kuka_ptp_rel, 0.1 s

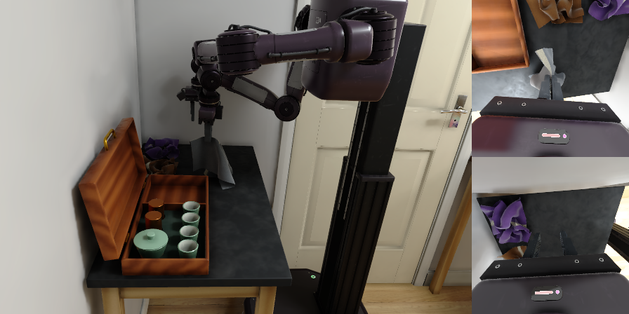R joints 8 -5 20 107 -17 -114 86, 455 -310 148, 0 0 -100, -100 -1 0, 40. L joints 82 6 -97 86 -75 -5 159, 425 -77 159, -1 -12 -99, -18 -98 12, 2. Torso joints 847. Base. Camera 454 1040 600, -10 -90 -41, -99 8 6

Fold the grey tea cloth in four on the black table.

L: PTP_REL {A1 0.20, A2 0.12, A3 0.05, A4 0.42, A5 -0.12, A6 -0.07, A7 -0.20}
L: GRIP(0.0)
